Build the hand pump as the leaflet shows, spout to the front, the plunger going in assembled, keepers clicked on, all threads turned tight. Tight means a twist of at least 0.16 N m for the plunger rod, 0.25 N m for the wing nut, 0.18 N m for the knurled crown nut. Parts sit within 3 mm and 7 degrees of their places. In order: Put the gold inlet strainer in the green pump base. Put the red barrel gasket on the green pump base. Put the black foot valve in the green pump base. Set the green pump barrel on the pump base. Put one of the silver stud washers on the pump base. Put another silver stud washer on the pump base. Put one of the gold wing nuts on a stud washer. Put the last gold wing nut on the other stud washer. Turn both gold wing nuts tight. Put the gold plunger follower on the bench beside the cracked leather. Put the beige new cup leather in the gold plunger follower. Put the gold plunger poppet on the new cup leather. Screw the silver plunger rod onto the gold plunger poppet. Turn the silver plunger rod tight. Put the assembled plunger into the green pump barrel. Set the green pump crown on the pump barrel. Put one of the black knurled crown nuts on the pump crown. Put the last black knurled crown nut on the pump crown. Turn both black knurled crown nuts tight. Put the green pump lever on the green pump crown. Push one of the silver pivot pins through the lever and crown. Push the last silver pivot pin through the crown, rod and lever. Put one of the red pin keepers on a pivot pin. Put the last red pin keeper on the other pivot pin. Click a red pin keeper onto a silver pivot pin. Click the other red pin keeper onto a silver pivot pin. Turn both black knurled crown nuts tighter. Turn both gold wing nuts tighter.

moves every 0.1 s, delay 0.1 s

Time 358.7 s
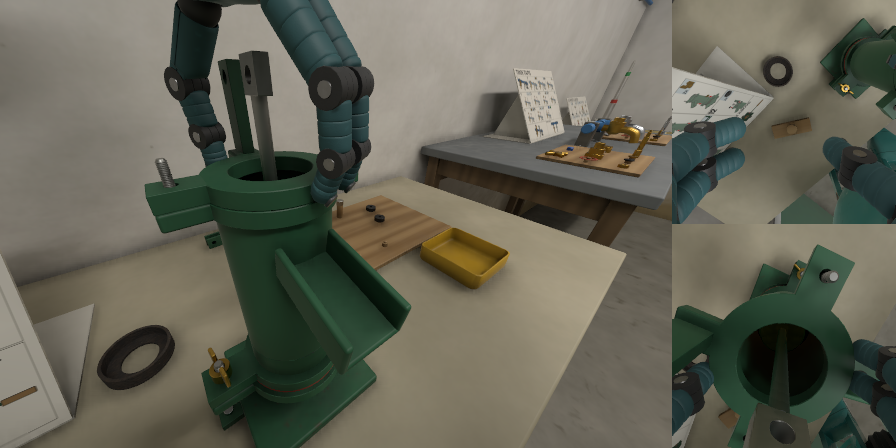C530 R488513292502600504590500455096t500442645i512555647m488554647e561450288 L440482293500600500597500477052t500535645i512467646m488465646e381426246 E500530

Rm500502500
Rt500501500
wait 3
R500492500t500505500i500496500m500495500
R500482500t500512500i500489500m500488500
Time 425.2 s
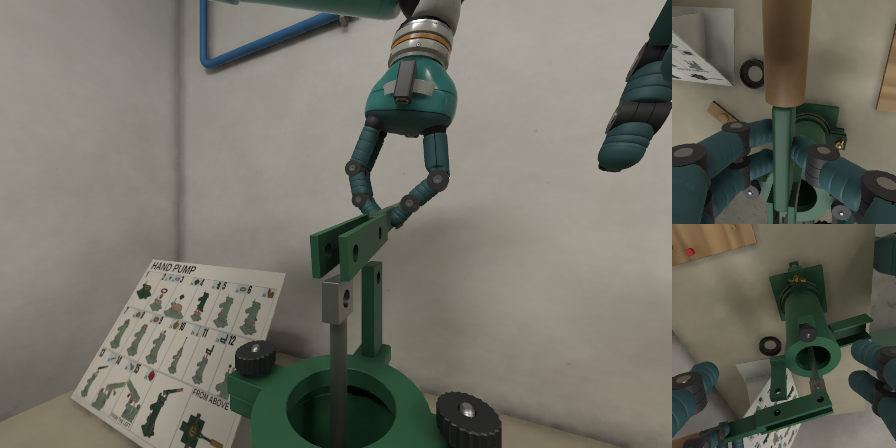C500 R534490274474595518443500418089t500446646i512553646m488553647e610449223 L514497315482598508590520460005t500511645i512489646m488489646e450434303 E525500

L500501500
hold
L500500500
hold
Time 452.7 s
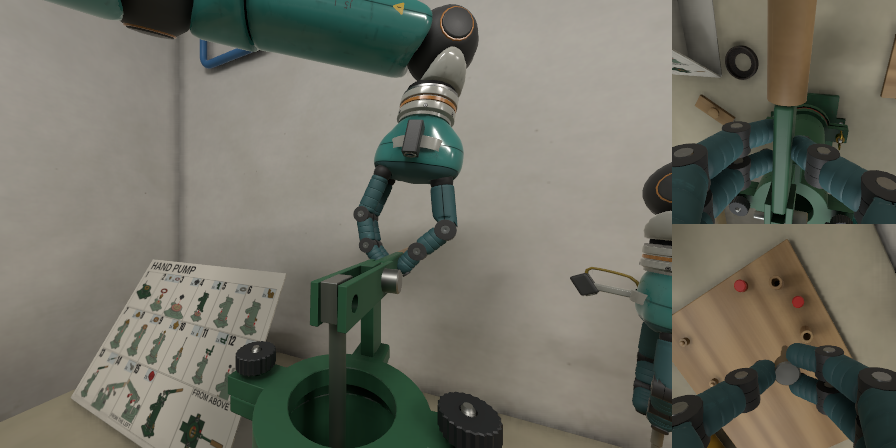C500 R583548311483598508576508564006t500487645i512510646m488511646e610487234 L516509315478598497588518455005t500511645i512489646m488489646e455442306 E525500

R463473468514490526500
R462474468516491526500
R462475468517491526500e519514452
R461476468518491526500e514517454
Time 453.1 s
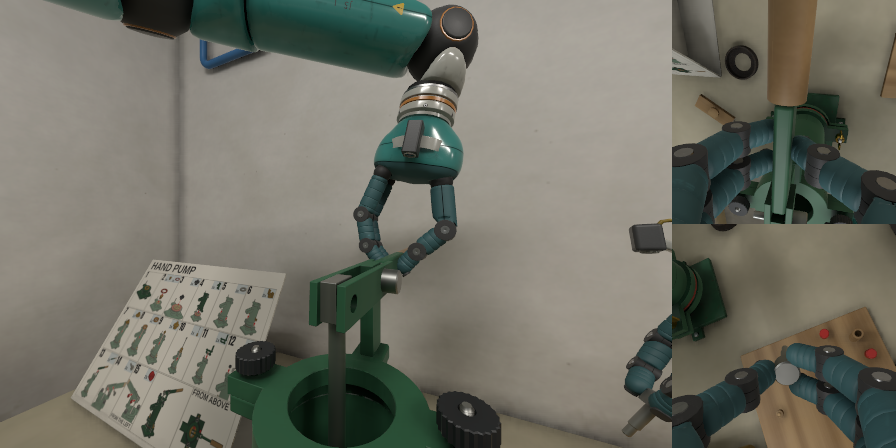C500 R566535297446580525561517577006t500487645i512510646m488511646e620491213 L516509315478598497588518455005t500511645i512489646m488489646e454442306 E525500

R461476469519492526500e509522455
R461477469519493526500e504528458
R461477469520495526500
R460478469520496525500
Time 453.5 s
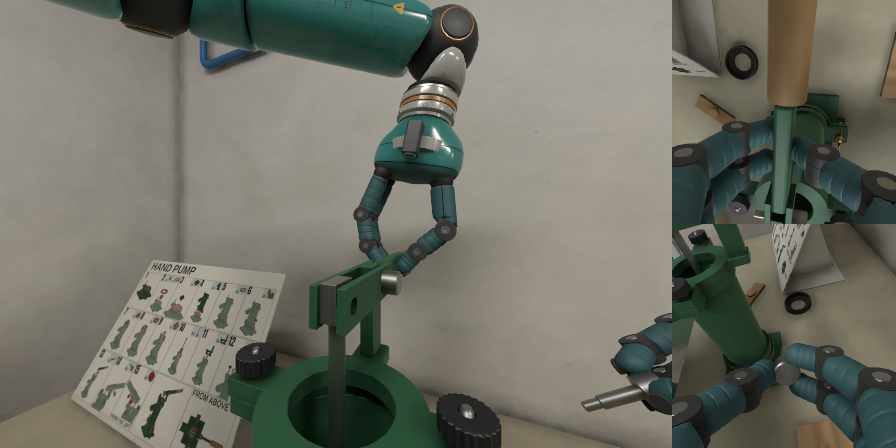C500 R547524283418545537547513587006t500487645i512510646m488511646e623503194 L516510315478598497588518455005t500511645i512489646m488489646e455442306 E525500

R458478471521496524500
R456480475520497522500
R457485486515499517500
R459489496510500512500
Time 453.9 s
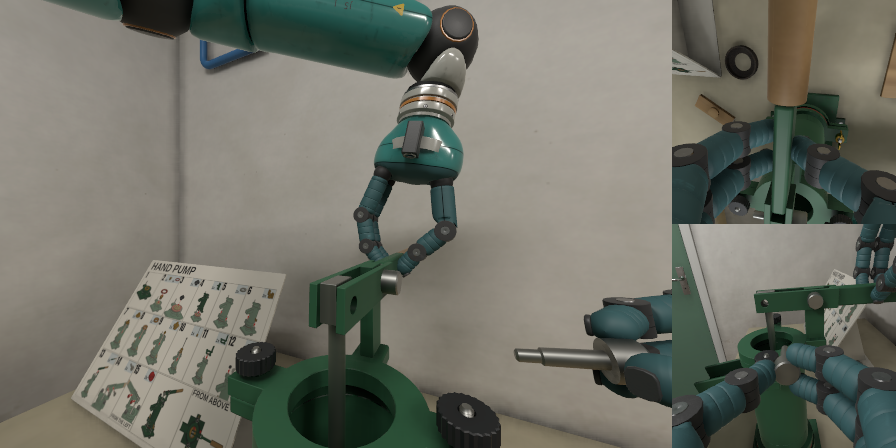C500 R530515274409510541541502591006t500487645i512510646m488511646e617519185 L516510315478598497588518455005t500511645i512489646m488489646e455442306 E525500

R467495503505499506500e489516517
R478499506e497503518
R490500504500500500500e499500511
R497500501e500500503
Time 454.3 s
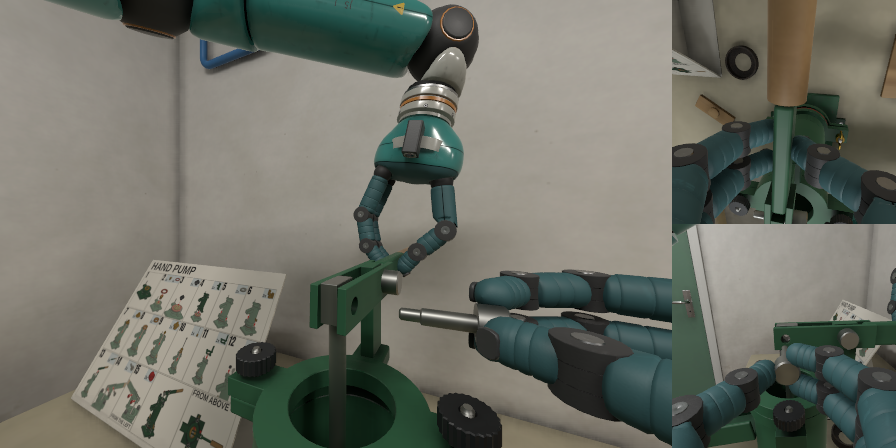C500 R518512275409499540540499591006t500487645i512510646m488511646e612527191 L516509315478598498588518455005t500511645i512489646m488489646e455442306 E525500

Re500499500
hold
hold
R496501502 L500501501499500501500
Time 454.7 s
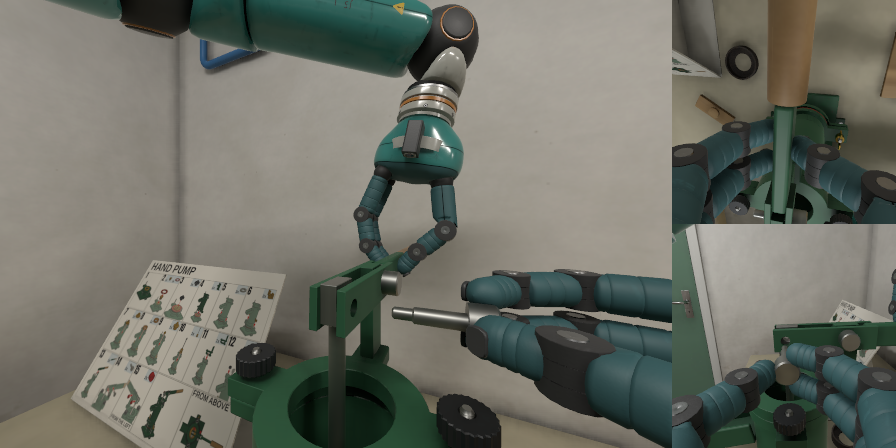C500 R518512275409500541541499591006t500487645i512510646m488511646e612527192 L516510315478598498588518455005t500511645i512489646m488489646e455442306 E525500

R493500504500501501500 L501501501498500501500
R492499504500502501500 L501501501498500501500
R492499503 L501500501499500501500
R496499502
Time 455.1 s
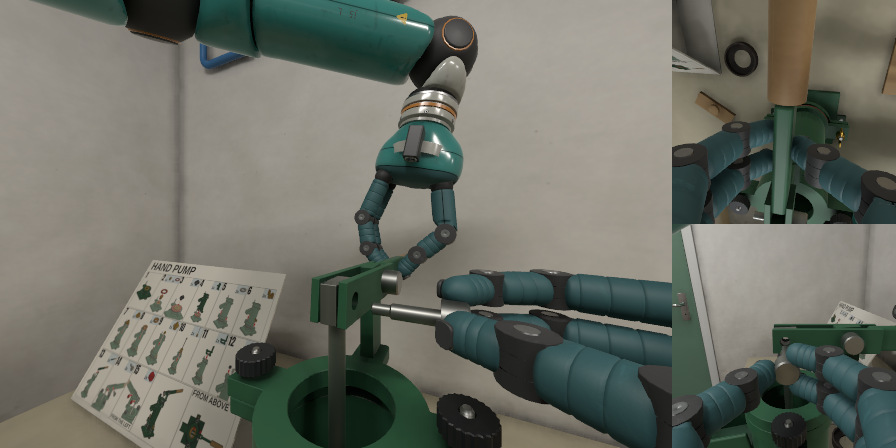C500 R515512277409499542542500591006t500487645i512510646m488511646e612527194 L516510315477597495587518455005t500511645i512489646m488489646e456444306 E525500

L500499500500500500500
hold
hold
hold
hold
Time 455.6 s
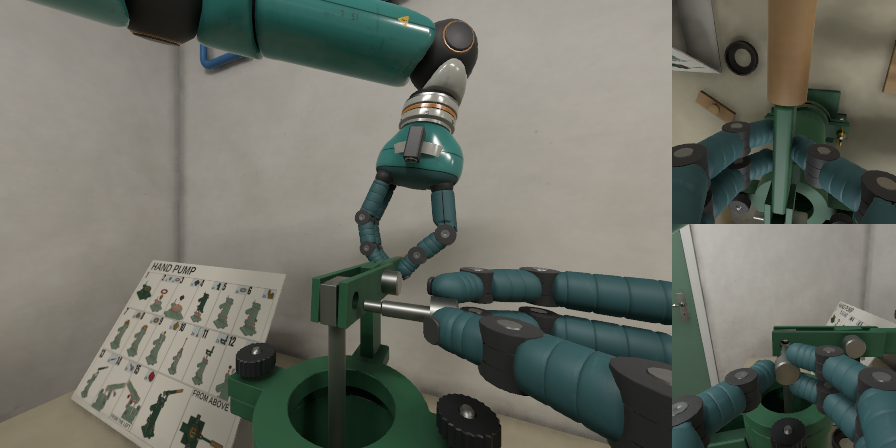C500 R514512277409499542542500591006t500487645i512510646m488511646e612527195 L516510315476597494587518455005t500511645i512489646m488489646e456444306 E525500

hold
hold
hold
hold
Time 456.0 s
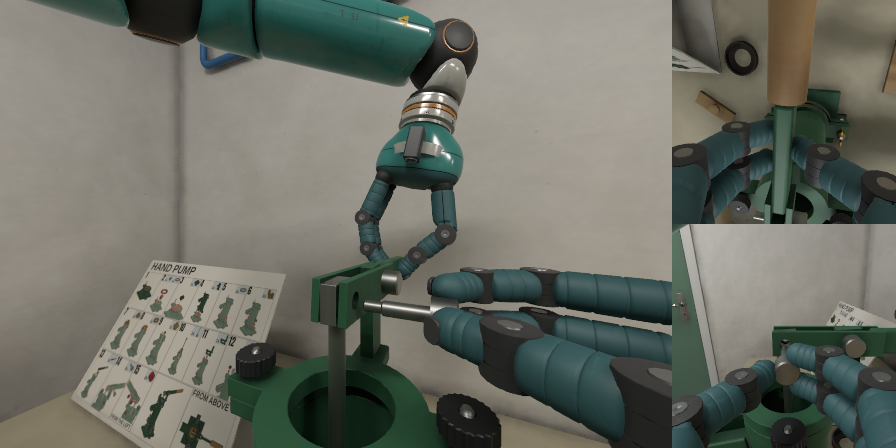C500 R514512277409499542542500591006t500487645i512510646m488511646e612527195 L516510315476597494587518455005t500511645i512489646m488489646e456444306 E525500

hold
hold
hold
hold
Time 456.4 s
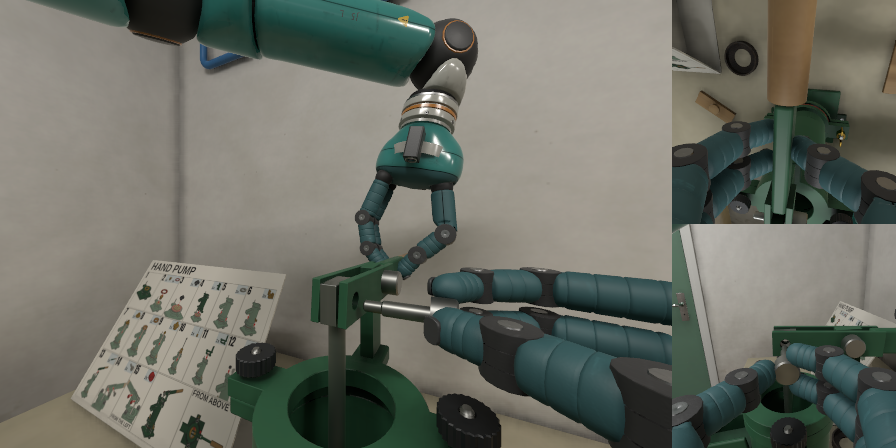C500 R514512277409499542542500591006t500487645i512510646m488511646e612527195 L516510315476597494587518455005t500511645i512489646m488489646e456444306 E525500

hold
hold
hold
hold
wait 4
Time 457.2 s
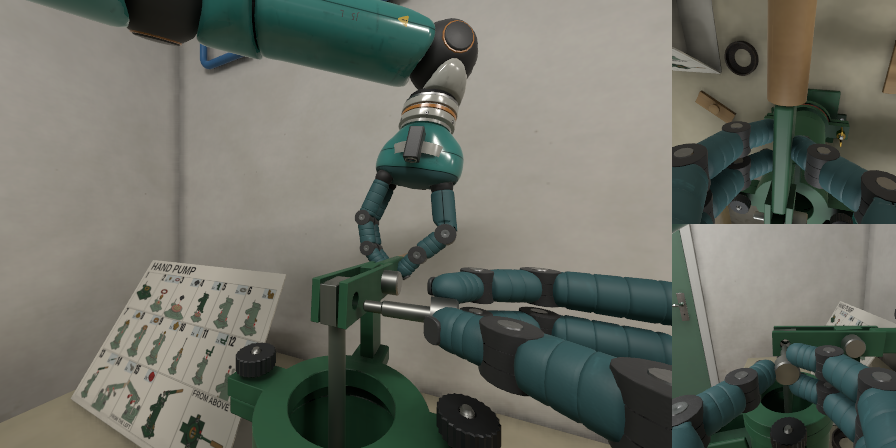C500 R514512277409499542542500591006t500487645i512510646m488511646e612527195 L516510315476597494587518455005t500511645i512489646m488489646e456444306 E525500

hold
hold
hold
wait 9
R498500500501501500500
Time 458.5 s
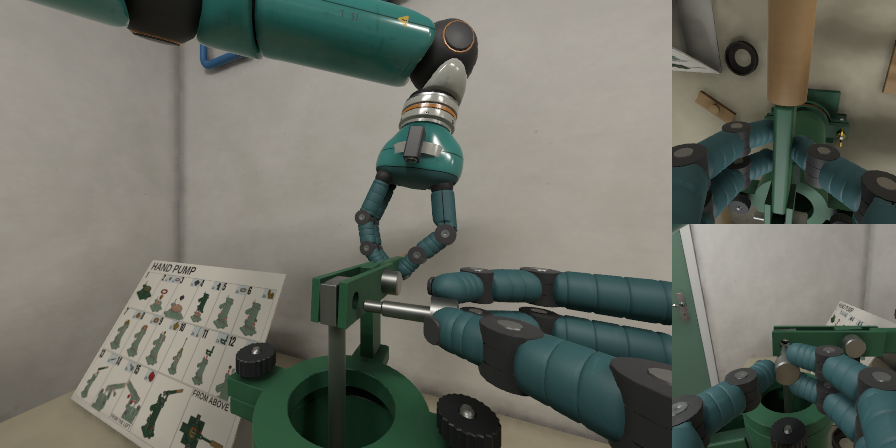C500 R514512277409499542542500591006t500487645i512510646m488511646e612527195 L516510315476597494587518455005t500511645i512489646m488489646e456444306 E525500

R496500501501503500500
R495499501500503501500
R495499501500502501500
R495500501
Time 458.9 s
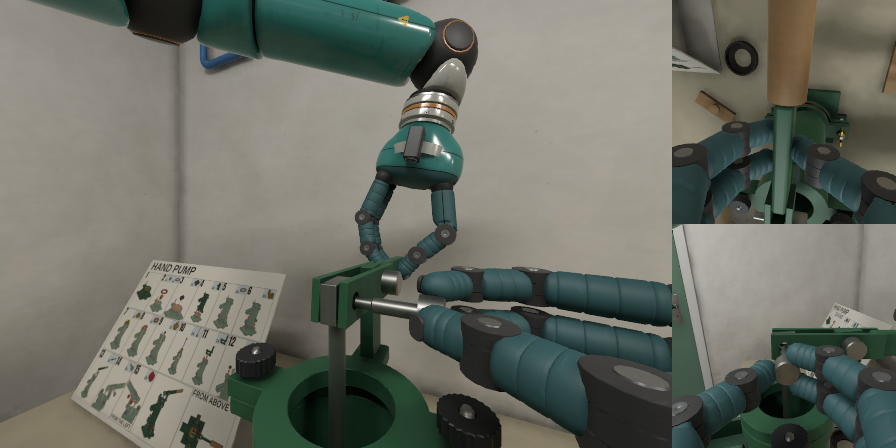C500 R513512278411498545545500589006t500487645i512510646m488511646e612526195 L516510315476597494587518455005t500511645i512489646m488489646e456444306 E525500

R495500502
R495500502
R495500502
R495499502
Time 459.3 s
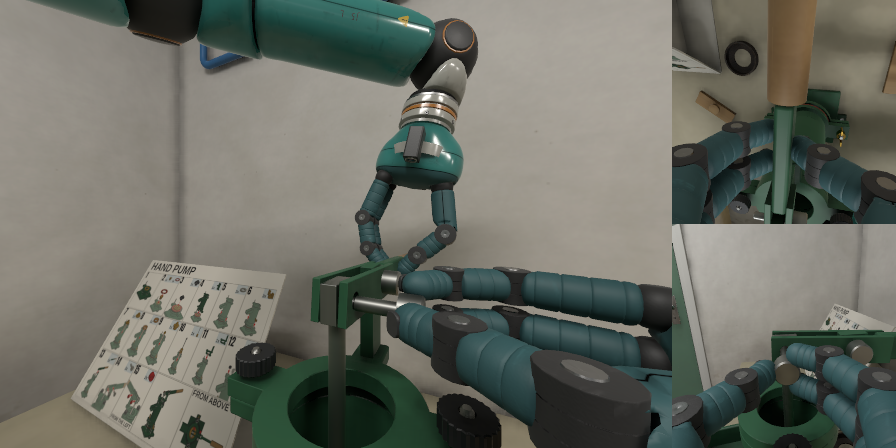C500 R510512278411497546546500589006t500487645i512510646m488511646e612526198 L516510315476597494587519455005t500511645i512489646m488489646e456444306 E525500

R495500503
R495500503
R495500502
R494500502
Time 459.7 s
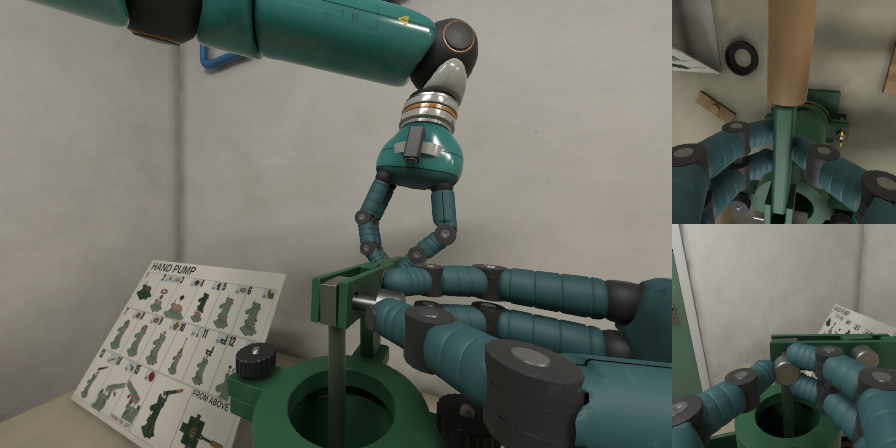C500 R508512280411497546546499589006t500487645i512510646m488511646e612525201 L516510315476597494587519455005t500511645i512489646m488489646e456444306 E525500

R494500502e503492510
R495500502e503492509
R496500502e501495508
R495500502500500499500e500496507
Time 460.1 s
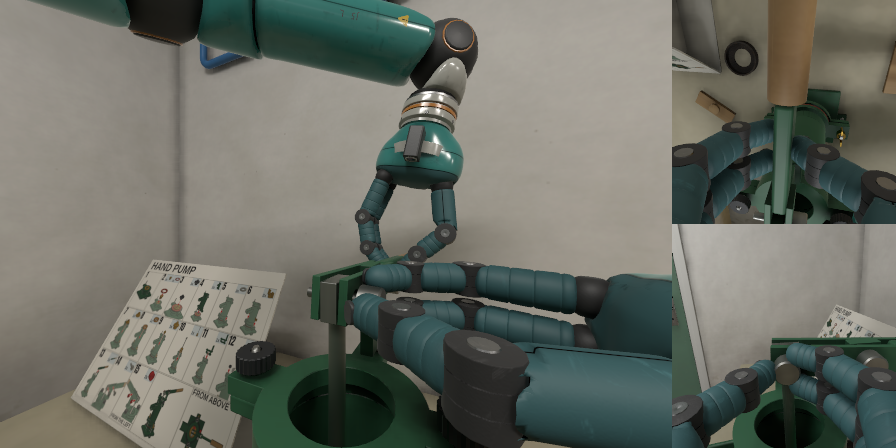C500 R506512281411497546546500589006t500487645i512510646m488511646e612522205 L516510315476597494587518455005t500511645i512489646m488489646e456444307 E525500

R495499502e500497506
Re499498504
R497500501
Rt500518491i500488495m500487495
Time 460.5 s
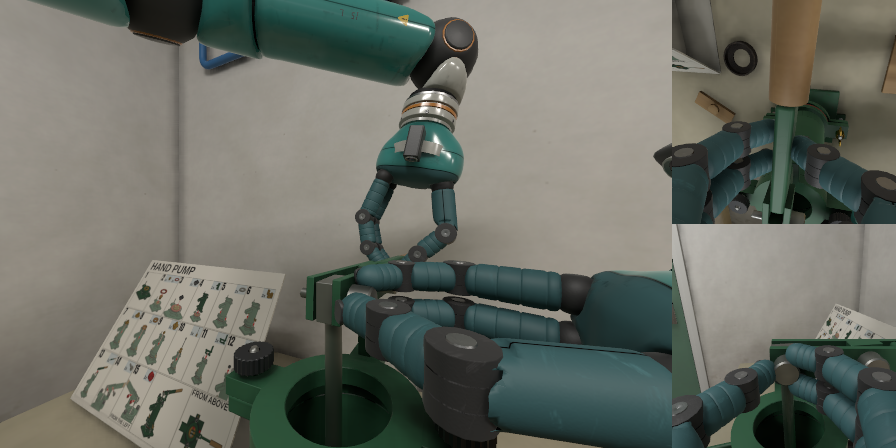C500 R505512281411498546546499589006t500487645i512509646m488510646e612521206 L517510315476597494587518454005t500511645i512489646m488489647e456444307 E525500

hold
R498500500 L498500500500498500500
R501500499500498500500 L495500501498496499500
R502499498 L494501501497495499500
